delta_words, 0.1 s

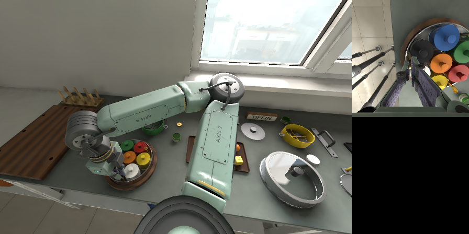R -208 476 191, 0 100 0, 13 0 99, 3. Base. Camera 553, 0 70 71, 100 0 0

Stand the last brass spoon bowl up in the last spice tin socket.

R away 1 tipaway 0 open 11 B500500500
